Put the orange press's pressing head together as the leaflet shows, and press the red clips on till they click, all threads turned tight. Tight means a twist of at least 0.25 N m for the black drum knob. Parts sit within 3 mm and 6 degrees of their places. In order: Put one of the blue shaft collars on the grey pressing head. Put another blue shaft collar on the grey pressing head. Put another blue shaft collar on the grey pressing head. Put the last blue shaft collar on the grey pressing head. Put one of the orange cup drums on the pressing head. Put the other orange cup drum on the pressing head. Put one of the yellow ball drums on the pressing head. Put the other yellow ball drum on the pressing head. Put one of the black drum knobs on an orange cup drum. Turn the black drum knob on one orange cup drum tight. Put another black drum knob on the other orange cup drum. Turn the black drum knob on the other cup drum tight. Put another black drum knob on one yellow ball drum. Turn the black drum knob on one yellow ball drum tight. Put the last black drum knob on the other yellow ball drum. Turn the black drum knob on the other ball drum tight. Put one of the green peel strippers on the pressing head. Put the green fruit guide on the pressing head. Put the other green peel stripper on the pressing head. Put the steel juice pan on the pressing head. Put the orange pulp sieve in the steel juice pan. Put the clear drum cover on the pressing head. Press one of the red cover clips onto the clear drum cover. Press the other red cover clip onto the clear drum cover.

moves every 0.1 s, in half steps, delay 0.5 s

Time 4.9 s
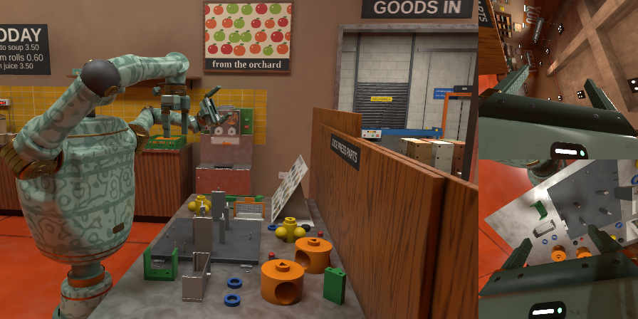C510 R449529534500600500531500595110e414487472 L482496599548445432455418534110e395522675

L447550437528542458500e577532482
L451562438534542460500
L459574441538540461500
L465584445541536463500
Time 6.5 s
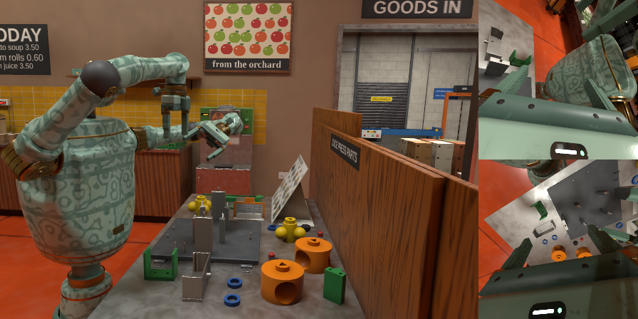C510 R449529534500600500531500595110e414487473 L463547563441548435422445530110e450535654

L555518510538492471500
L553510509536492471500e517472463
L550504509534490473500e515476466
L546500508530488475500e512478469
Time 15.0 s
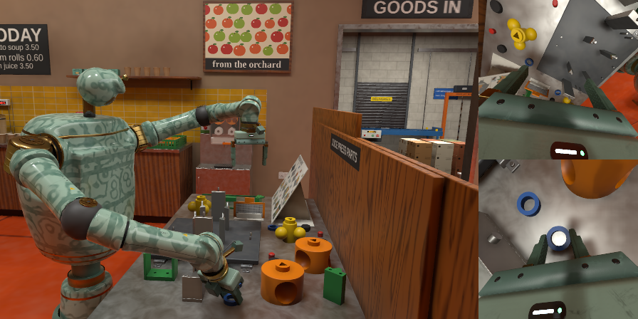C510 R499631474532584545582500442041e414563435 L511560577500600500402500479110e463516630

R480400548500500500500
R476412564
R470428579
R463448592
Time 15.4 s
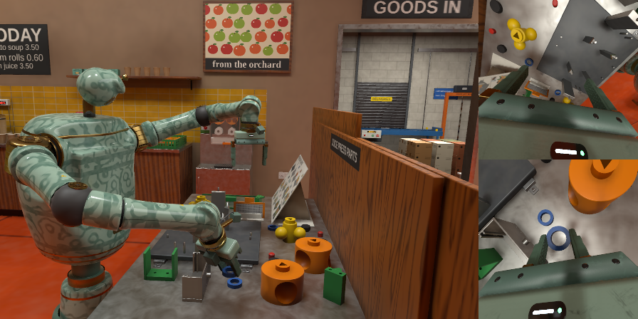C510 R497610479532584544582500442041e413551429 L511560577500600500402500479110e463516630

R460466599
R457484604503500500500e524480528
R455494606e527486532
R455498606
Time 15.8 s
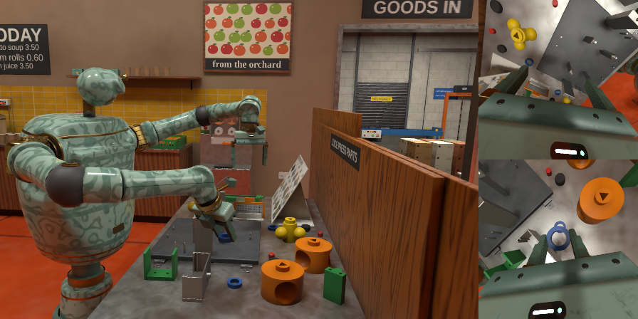C510 R492591491532584544582499442041e414541429 L511560577500600500402500479110e463516630

R455498606
R455498606
R455498606
R455498606501500498500
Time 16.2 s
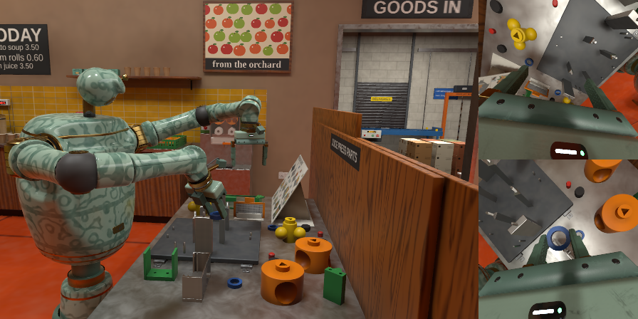C510 R483585511531584544582500442041e418537435 L511560577500600500402500479110e463516630

R457502604
R458520596
R464540580
R478548551
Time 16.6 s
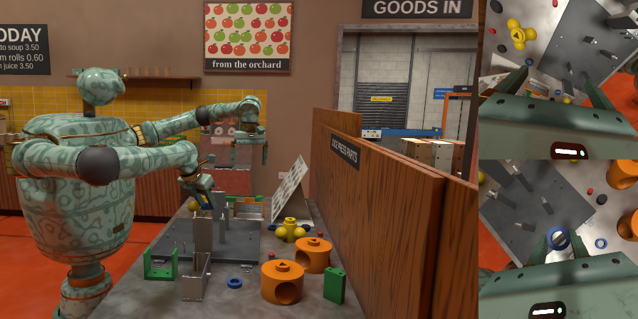C510 R474585533531584544582500442041e426535446 L511560577500600500402500479110e463516630

R490546520
R496528502
R498510499
hold
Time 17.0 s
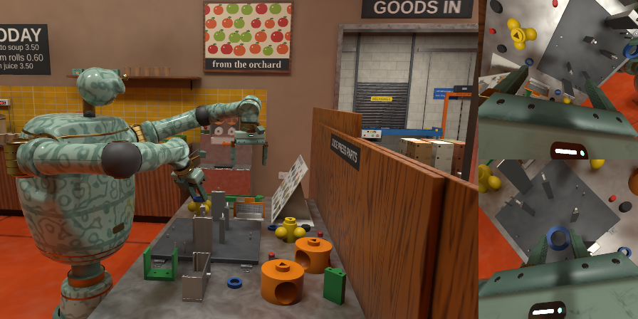C510 R465588554531584544582500442041e432537461 L511560577500600500402500479110e463516630

hold
hold
hold
hold
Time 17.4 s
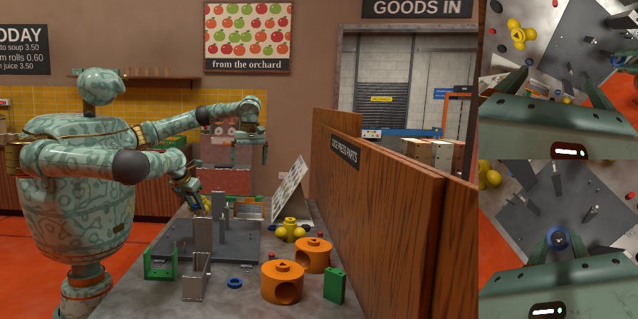C510 R463596558531584545582500442041e433541464 L511560576500600500402500479110e463516630

hold
R494518498
R491536496
R492540497
R497536498
R498542499
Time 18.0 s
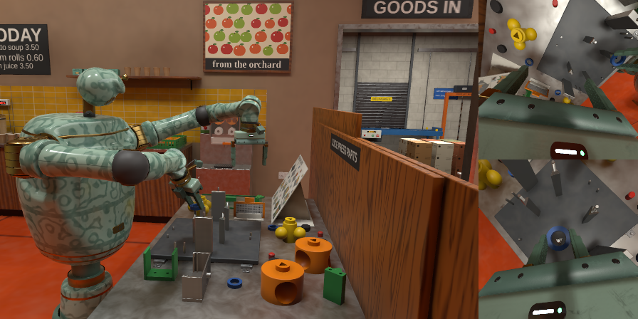C510 R463596558531584545582500442041e433541464 L511560577500600500402500479110e463516630

R497550500
R497558500
R497564500
R498566499
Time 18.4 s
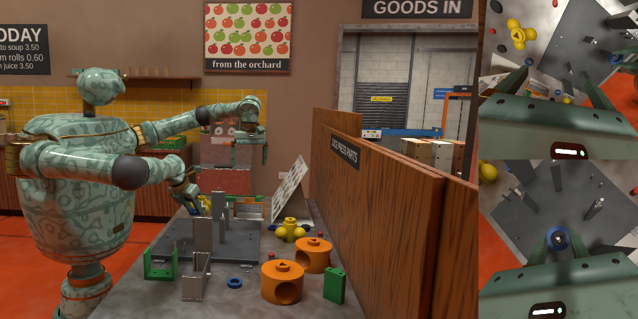C510 R462603558531584545582500442041e433546463 L511560577500600500402500479110e463516630

R498564499
R498556499498500499500
R497542500e496522509
R497522500e499508504
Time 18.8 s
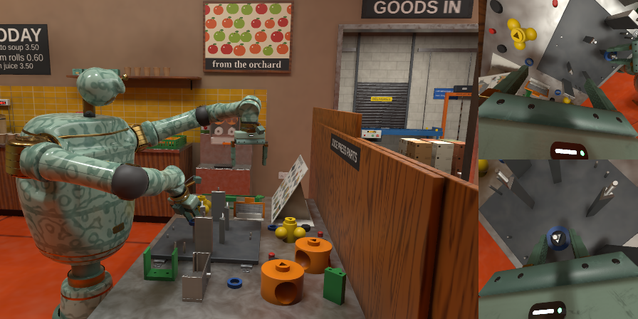C510 R462614558531584545582500442041e432554464 L511560577500600500402500479110e463516630

R500508500
hold
hold
R498502499500500500516
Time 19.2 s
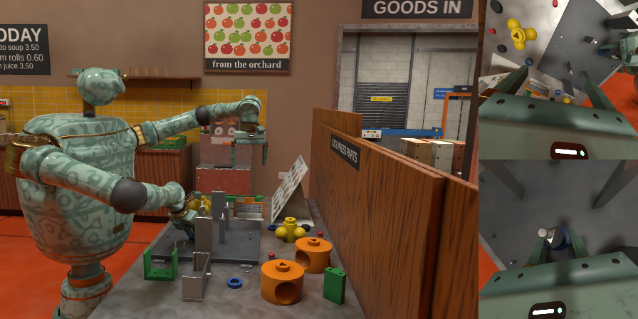C510 R462627558531584544582500442041e430562466 L511560577500600500402500479110e463516630

hold
hold
hold
R497486500 L495508489498502499497
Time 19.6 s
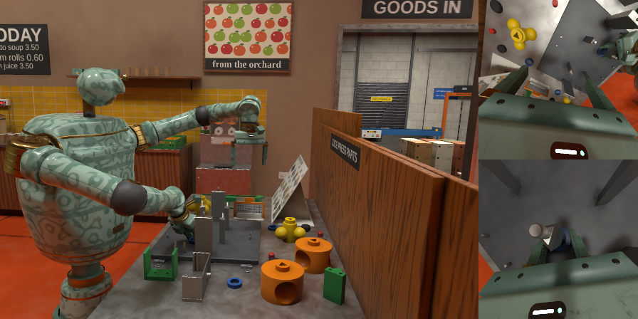C510 R462628558532584544582500442041e431562466 L511560577500600500402500479110e463516630

R499462502 L493524468494504498500
R503430500 L493542445490506497496
R500406500 L490558426487508498500
R500394497 L487568416484508498495
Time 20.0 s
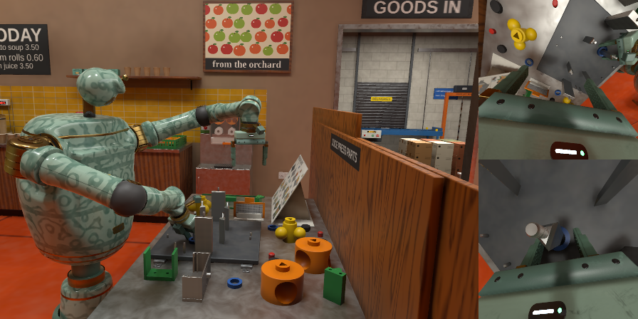C510 R462629558532584545581500442057e430562466 L511560576500600500402500479110e463516630

R499392492 L486570413482508497500e522558474
R498398476 L487570412482508497495
R497408453 L486570411481510499500
R494426429 L486570411481510499496
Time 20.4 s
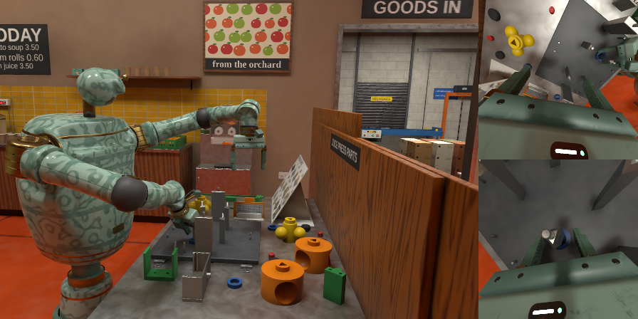C510 R462619558532584544582500442057e432554464 L510567569502600495402501483103e466522627

R494446409 L486570411481510499500
R492462398e451472408 L485568412482508497495
R491472393e443478412 L486568413482508497500
R491474393 L486568413481510499495
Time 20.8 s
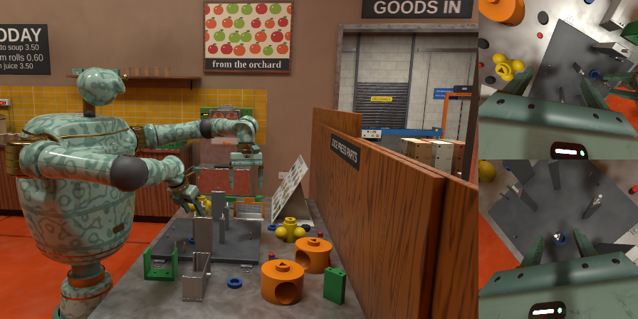C510 R461597554532584544582499442057e431540458 L507581550502599483401500488093e470533621

R491474393 L486568413481510499500
R491476393 L486570413481508499496
R493476391 L486568413481508499500
R493476391 L485568415481510499495
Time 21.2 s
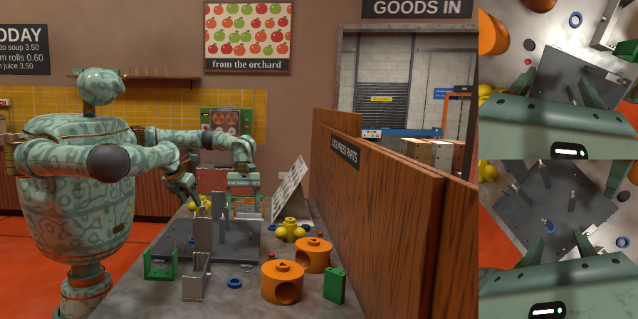C510 R460586535532584544582499442057e422534439 L505596532501596471400500495084e472545612

R491476393499500502500 L484566417481510499500
R491476393 L486558428486508499500
R490474391 L490542446488506499500
R490474391 L496526468491502499500
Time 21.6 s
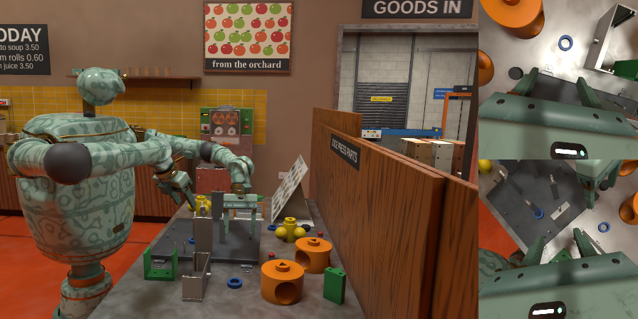C510 R458580513532583545582499442057e406532423 L502610513499591458400499502075e471557600

R492476395 L499510487496500499500
R493480411500502503500
R495484432 L500498500
R496490458499500502500
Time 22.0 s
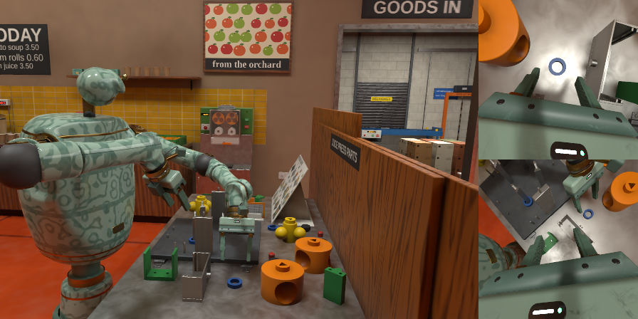C510 R457575491532584545582499443057e389532412 L499623497495586448400499508070e468566588

R498496482
hold
hold
hold
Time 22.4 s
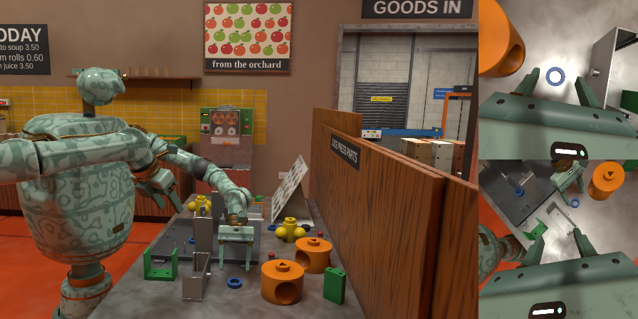C510 R456570471532583545581500442057e377532408 L499625494495584446400500509070e467567587

hold
L500524497
L500548493
L499556494
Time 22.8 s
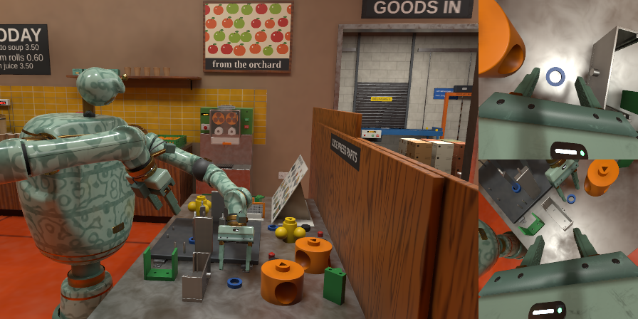C510 R455569467531584545582500442057e376532408 L499625494495584446400500509070e467567587

L500544497
L497524500
L499508502
hold
L499506502501500498460
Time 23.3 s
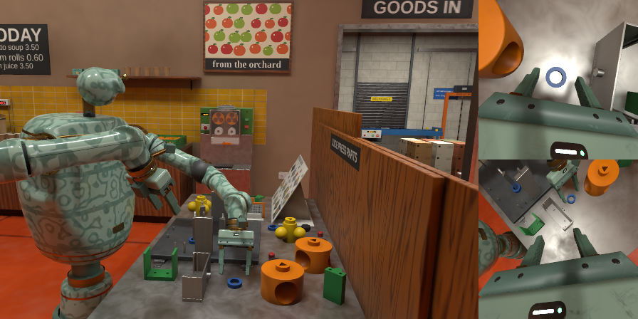C510 R455569467531584544582500442057e376532408 L499632493495584446400500509070e465571583

L499506502501500498460
L502506501501500498460
L504506501501500498490
L504506501501500498490
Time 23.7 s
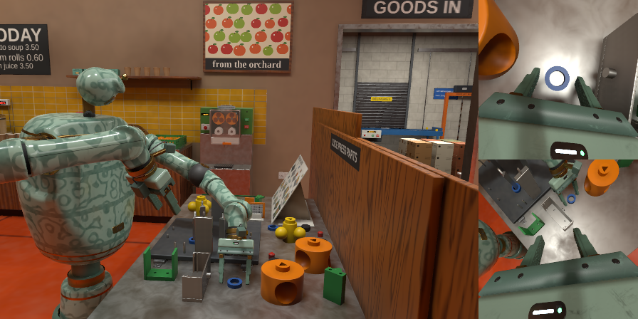C510 R455569467531584544582500442057e376532408 L499636493495584446400500509070e464572582

L504506501501500498490
hold
hold
hold
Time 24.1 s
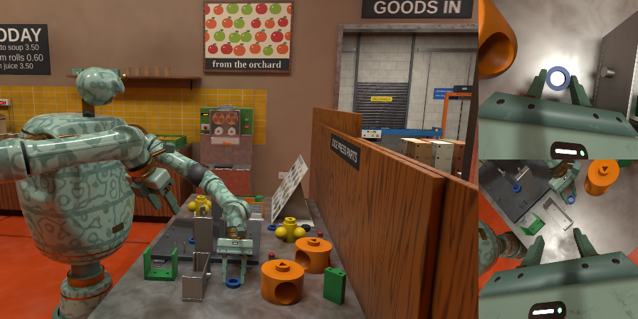C510 R455569467532584544582500442057e376532408 L498636493495584446400499509044e464572582

L502506501
hold
hold
L502478501
